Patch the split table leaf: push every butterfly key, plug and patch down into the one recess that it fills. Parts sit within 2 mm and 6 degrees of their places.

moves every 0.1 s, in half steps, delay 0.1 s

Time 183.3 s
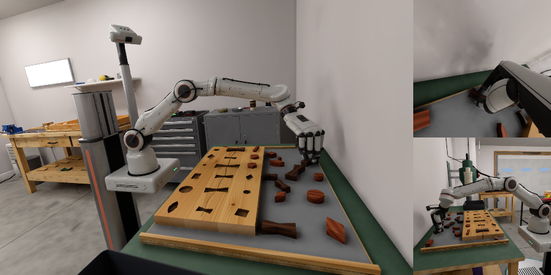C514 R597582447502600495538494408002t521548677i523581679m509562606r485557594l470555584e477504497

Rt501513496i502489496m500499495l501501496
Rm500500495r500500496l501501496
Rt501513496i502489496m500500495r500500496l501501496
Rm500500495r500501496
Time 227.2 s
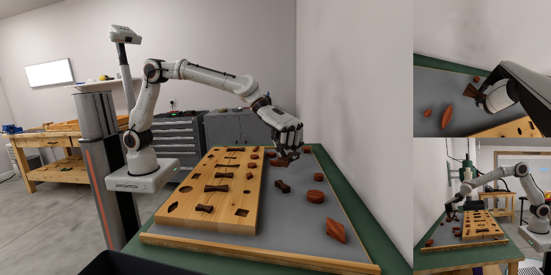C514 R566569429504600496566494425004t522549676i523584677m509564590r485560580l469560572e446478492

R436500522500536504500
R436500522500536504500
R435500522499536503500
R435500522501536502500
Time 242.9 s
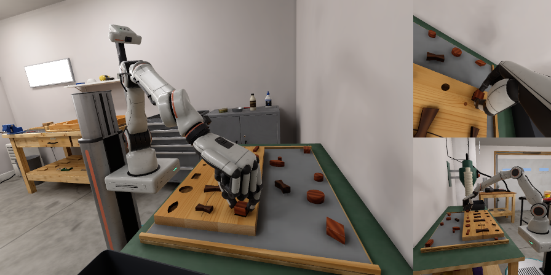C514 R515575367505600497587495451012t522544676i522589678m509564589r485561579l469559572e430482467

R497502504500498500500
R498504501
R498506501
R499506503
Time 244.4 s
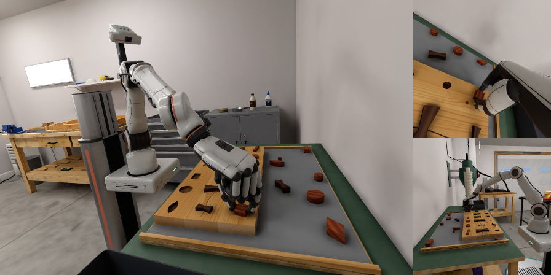C514 R514577368504600497588495452014t522542676i522592679m509564589r485561579l469559572e431482466

Rt500495500i500503499
Rt500494500
Ri500501500
Rt500495500
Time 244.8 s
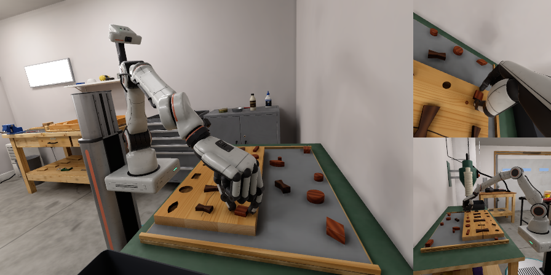C514 R514577368504600497588495452018t522540676i522595678m509564589r485561579l469559572e431482466

R499494503t500494501i500501500m500498507r501498506l500498505
R497484504i499501500m500497510r501498505l500498504
R493476504501500502500t499498501m500500508r501497510l500497508
R486474508503500505500t500502500m500500503r500499506l500500505
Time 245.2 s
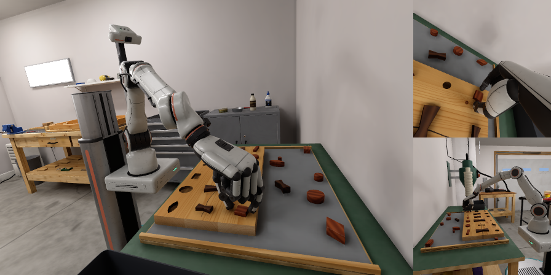C514 R514576368504600497588495452024t522534677i522596678m509562595r486559584l469557576e430482467

R480484513505500509500t500503500m500500503r499500505l501500504
R475496516507500512500m500500503r499500503l501500502
R478504514506500510500m500500503r500500503l501500502
R486508508503500505500m500500503l501500502
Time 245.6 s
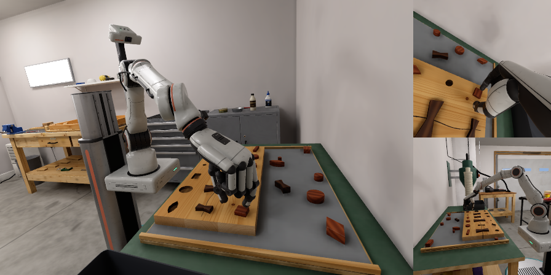C514 R510573370498600500588502452022t522536677i521597678m509561600r486558590l469557581e430481468

R494510506m500500503r500499502l501500502
R497506504501500502500m500500503
Rm500500503l500499501
Rm500501503l500499501
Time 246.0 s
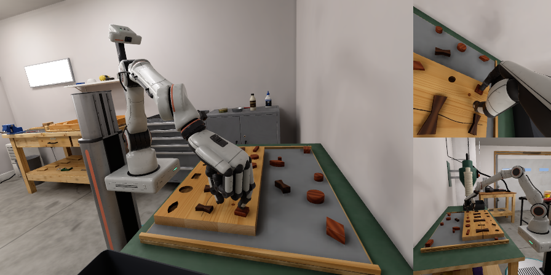C514 R508574371496600501587504452022t522536677i521597678m509561603r486557593l470556584e429481468

Ri500499500
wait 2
R505492504t499495500i500506500
R516480507t499492500i500510500
R543476511499498498500t500492500
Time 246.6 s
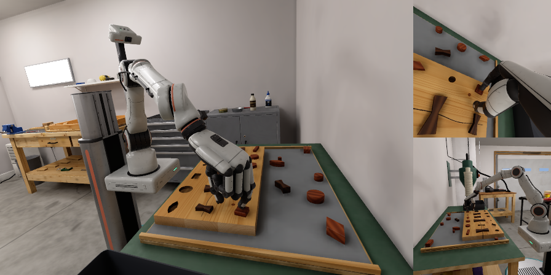C514 R508574371496600502587504452022t522536677i521597678m509562605r486557594l470555585e430481468

R569480517i500504500
R590490521498498497500
R598496524i500499500
R601498526497500495500
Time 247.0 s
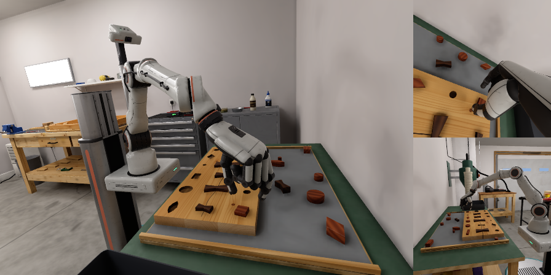C514 R522570374497600501588503453035t521528677i521606678m509562606r486557594l470555585e435483468

R603498525496498493500
R602496523496498493500
R602496523496498493500
R603498525
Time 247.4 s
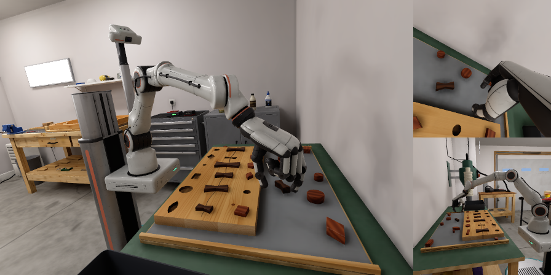C514 R545570379500600500589500453035t522527677i521605678m509562606r486557594l470555585e445489466

R598504524496500493500
R582514521496500493500
R558524514
R532524508
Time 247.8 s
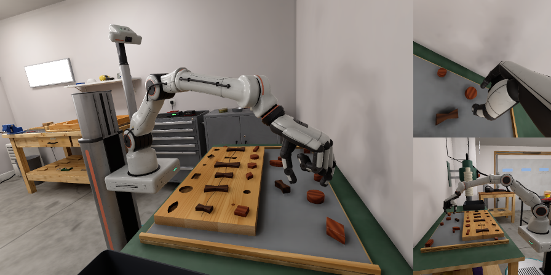C514 R566572384502600498589497454035t522527677i521605678m509562606r486557594l470555585e456497464

R511518503
R501508502498500497500
hold
R498498501
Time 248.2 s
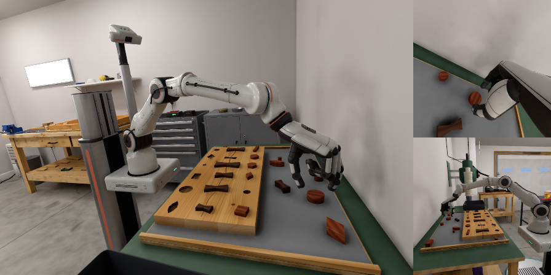C514 R571576385503600497589496454035t522527677i521605678m509562606r486557594l470555585e459500464

hold
hold
hold
R498514501t500502500
R498530501500498500500t500503500i500497500
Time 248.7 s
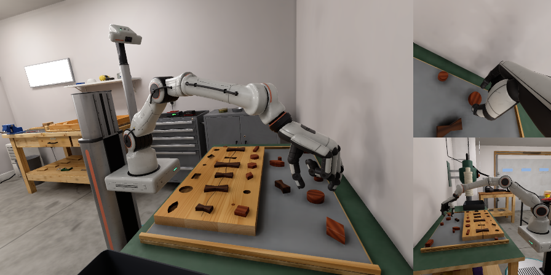C514 R571576385504600497589495454035t522527677i521605678m509562606r486557594l470555585e458500464

R498532501t500504500m500500499
R497518499499500498500t500507499i500493499m500500497r500501497l501500497
R498506501t500502500i500499500m499500500r500501500l501500500
Rt500499500r500500501
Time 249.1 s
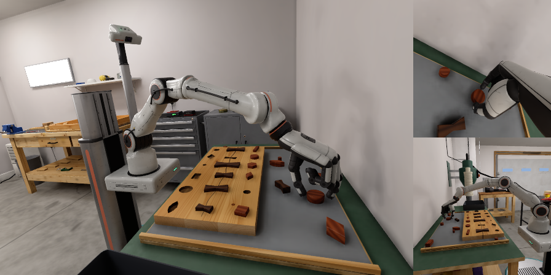C514 R571582385504600497589495455027t522533676i522601678m509562604r486557592l470556583e459501463

R499498503m500500502
Rt500502500i500498500
R498498501t500505500i500495500
hold
Rt499505500i499495500
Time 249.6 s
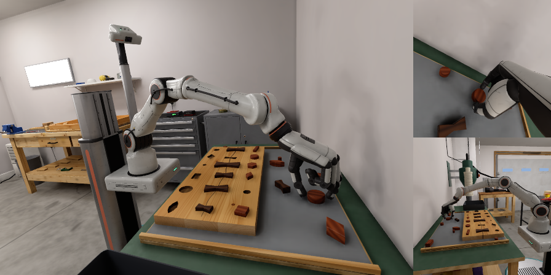C514 R571583385504600497589495455026t522534677i522600678m509562605r486557594l470555585e459501463

Rt500502499i500497499
Rt500507498i500493498m500500497r500501497l500500497
Rt501511497i502489497m500499495r500500496l501500496
Rt501512498i501489498r500500496
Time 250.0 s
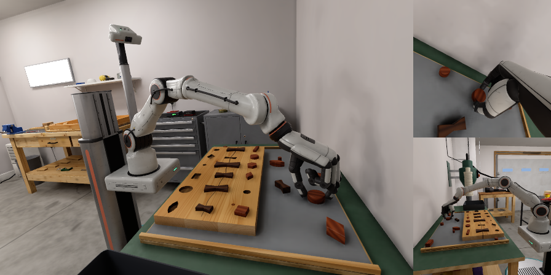C514 R571583385504600497589495455024t521535676i521598678m509562605r486557593l470555584e459501463

Rm500500495r500500496l501501496
Ri501489498m500500495r500500496
Rr500500496l501501497
Rm500500496r500501496l500501497
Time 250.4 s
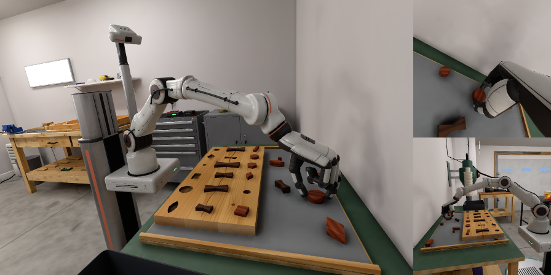C514 R571583385504600497589495455022t522536676i521598678m509562598r486557588l470556579e459501463

Rm500500496r500501496l500501497
R498494501
R498482501m500501496r499501496l500501497
R497466502
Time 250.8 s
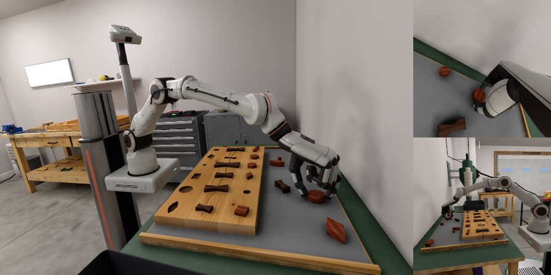C514 R571582385504600497589495455022t522536676i521598678m509561593r486558583l470558575e459501463

R485448506
R466438509m500502498r500502498l500501499
R439450513
R413470521
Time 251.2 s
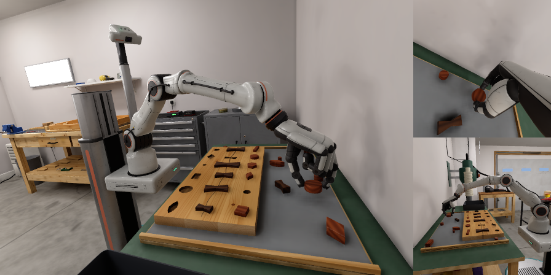C514 R569575385505600497589495455023t522536676i521598678m509563590r486558581l469558573e455496466

R401488523
R399496524
R397502525
R397500525
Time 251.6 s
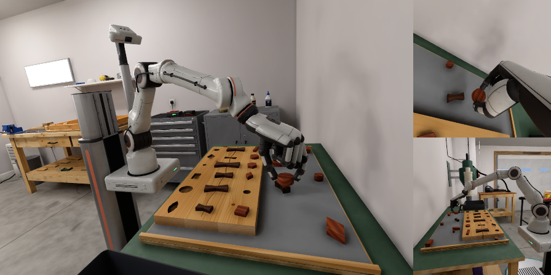C514 R550569389505600496589493455024t522536676i521598678m509564589r486560580l469559572e441482474

R397500525
R399500524
R397500525
R397500525
